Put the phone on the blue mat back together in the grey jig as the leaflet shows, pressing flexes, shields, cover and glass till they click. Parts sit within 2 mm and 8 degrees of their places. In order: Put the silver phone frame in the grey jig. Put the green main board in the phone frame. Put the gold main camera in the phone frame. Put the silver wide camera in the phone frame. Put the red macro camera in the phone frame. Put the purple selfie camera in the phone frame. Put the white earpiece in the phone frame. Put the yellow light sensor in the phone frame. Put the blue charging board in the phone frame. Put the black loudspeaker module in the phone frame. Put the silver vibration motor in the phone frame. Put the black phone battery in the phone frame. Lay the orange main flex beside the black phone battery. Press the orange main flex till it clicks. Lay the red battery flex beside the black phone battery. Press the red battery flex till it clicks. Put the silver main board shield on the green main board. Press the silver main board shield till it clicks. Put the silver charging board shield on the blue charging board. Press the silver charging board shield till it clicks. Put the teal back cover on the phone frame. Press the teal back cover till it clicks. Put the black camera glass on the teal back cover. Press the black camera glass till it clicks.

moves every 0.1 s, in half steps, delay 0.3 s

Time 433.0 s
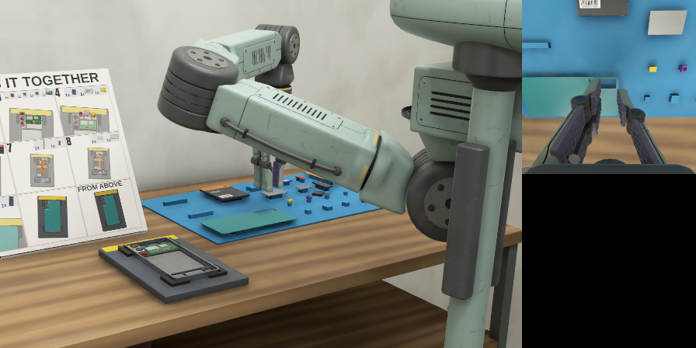C515 R507603617500600500581500559020e478548532

R540516550
R530518538
R518522524
R508520512
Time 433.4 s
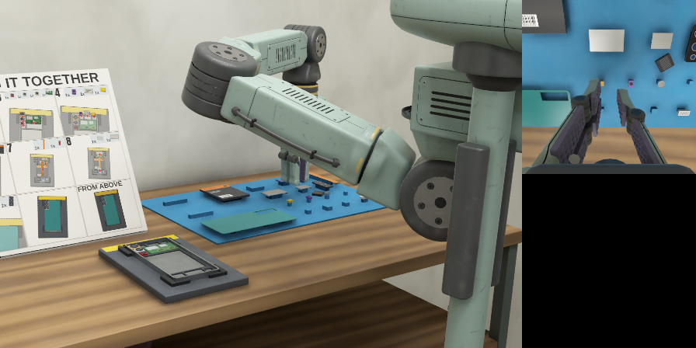C515 R519605633500600499580501560020e484549550

R503512503
R500504500
hold
hold
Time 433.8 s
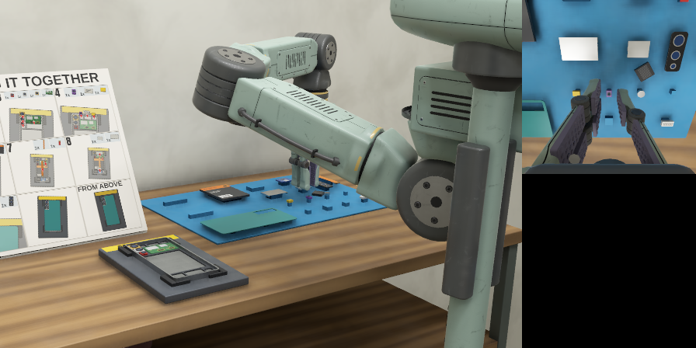C515 R523609639500600500580500560020e487551556

hold
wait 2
R502512499
R500522497
R500524497
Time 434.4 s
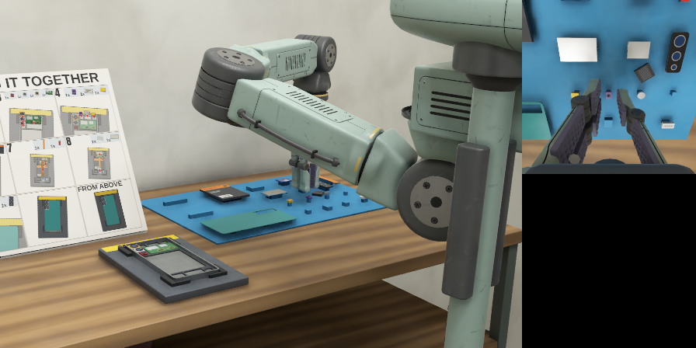C515 R523609639500600500580500560020e487551556

R499518498e499502498
R500510500
hold
hold
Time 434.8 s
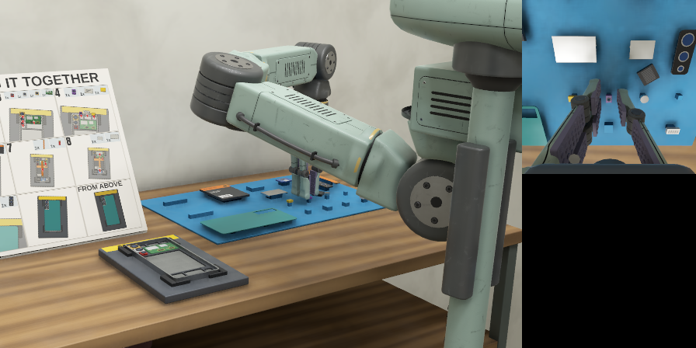C515 R524613638500600500580500560020e486553556

R500500500500500500487
hold
hold
hold
hold
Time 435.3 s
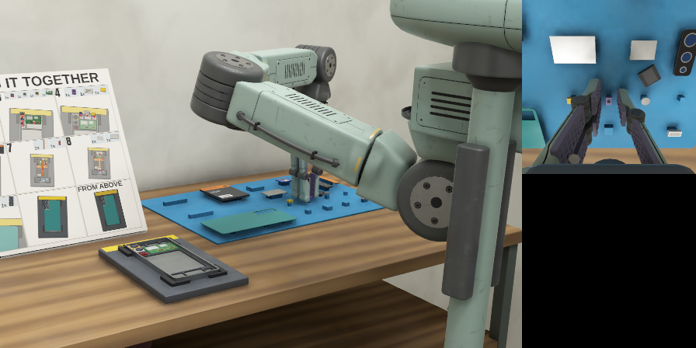C515 R524614638500600500580500560019e486552556

hold
R500500500500500500497
hold
hold
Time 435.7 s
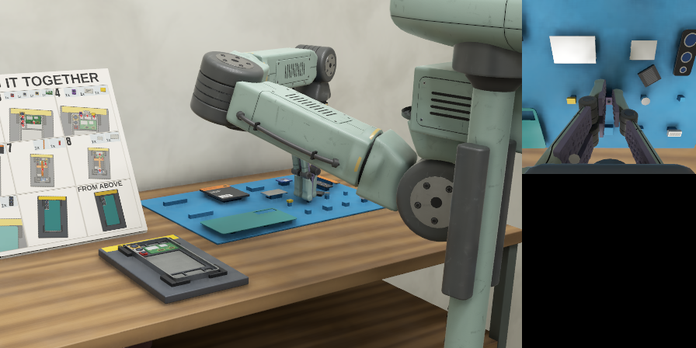C515 R524614638500600500580500560008e486553556

hold
hold
R499486498
R496470495
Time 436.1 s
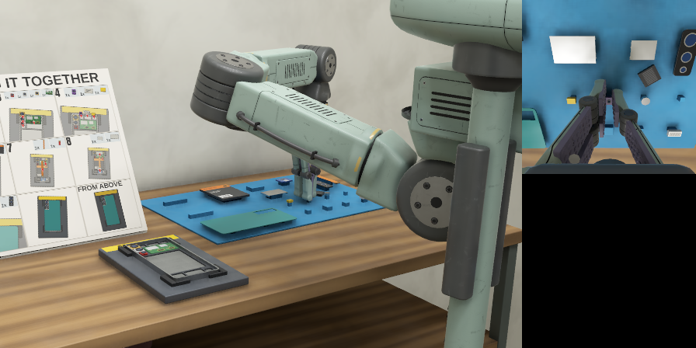C515 R524614638500600500580500560007e486553556

R482458479
R462458459
R443466436500502500500
R431478425
